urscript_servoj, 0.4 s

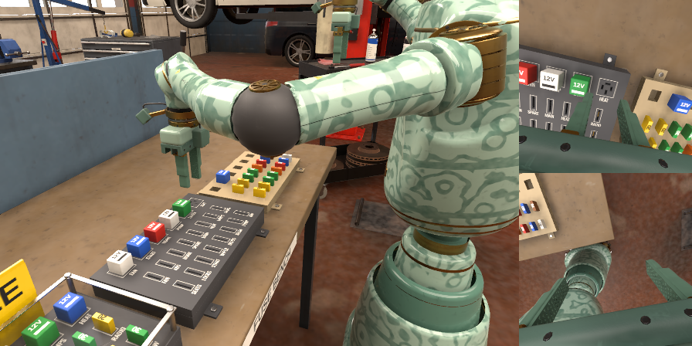R joints 142 61 -101 132 -98 119 -150, 331 -241 300, 0 0 -100, 0 -100 0, 110. L joints 87 46 -78 88 119 -114 78, 548 281 105, 0 0 -100, 0 -100 0, 36. Torso joints 289. Base. Camera 172 838 427, 33 -84 -43, -93 -36 -1
servoj([2.4710, 1.0678, -1.7643, 2.3006, -1.7060, 2.0710, -2.6129]) # right
rq_move(0) # right
servoj([1.5180, 0.8047, -1.3574, 1.5377, 2.0710, -1.9878, 1.3693]) # left
rq_move(172) # left
set_torso([0.289])
set_base([0.000, 0.000, 0.0000])

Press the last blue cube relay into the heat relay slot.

servoj([1.5553, 0.5978, -1.4204, 1.5202, 2.0690, -1.9755, 1.5571]) # left
rq_move(173) # left
set_base([0.000, 0.000, -0.0002])
